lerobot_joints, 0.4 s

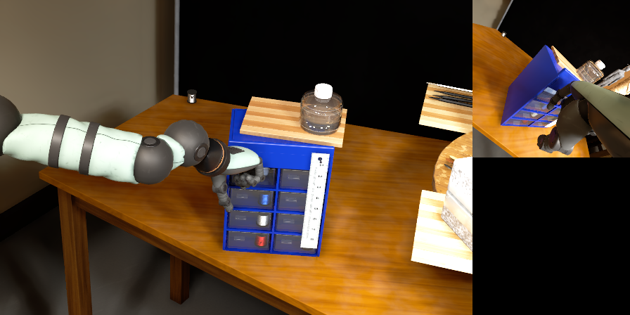R joints 57 40 48 -49 -40 -13, 507 -457 182, 20 -14 -97, 98 4 20, 31, tips 15 14 124, 23 78 126, 5 43 74, -11 40 66, -27 38 60. Torso joints 506. Base. Camera -497 -1091 1020, 71 45 -54, 57 -82 5
{"j1.pos": 57.5, "j2.pos": 40.4, "j3.pos": 47.9, "j4.pos": -49.5, "j5.pos": -39.9, "j6.pos": -12.9, "grip.pos": 33, "thumb_x.pos": 15.1, "thumb_y.pos": 14.1, "thumb_z.pos": 124.4, "index_x.pos": 23.3, "index_y.pos": 77.7, "index_z.pos": 125.7, "middle_x.pos": 5.0, "middle_y.pos": 43.3, "middle_z.pos": 74.3, "ring_x.pos": -11.3, "ring_y.pos": 40.1, "ring_z.pos": 66.0, "little_x.pos": -27.1, "little_y.pos": 37.7, "little_z.pos": 59.7, "t1.pos": 506.1, "forward.pos": 0.0, "left.pos": 0.0, "turn_left.pos": 0.0}

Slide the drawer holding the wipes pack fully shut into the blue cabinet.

{"j1.pos": 57.2, "j2.pos": 40.3, "j3.pos": 47.9, "j4.pos": -49.3, "j5.pos": -39.9, "j6.pos": -12.8, "grip.pos": 34, "thumb_x.pos": 15.1, "thumb_y.pos": 13.5, "thumb_z.pos": 124.4, "index_x.pos": 23.6, "index_y.pos": 80.2, "index_z.pos": 125.6, "middle_x.pos": 5.0, "middle_y.pos": 43.1, "middle_z.pos": 74.4, "ring_x.pos": -11.4, "ring_y.pos": 40.1, "ring_z.pos": 66.1, "little_x.pos": -27.4, "little_y.pos": 38.1, "little_z.pos": 59.2, "t1.pos": 506.1, "forward.pos": 0.1, "left.pos": 0.2, "turn_left.pos": 0.0}
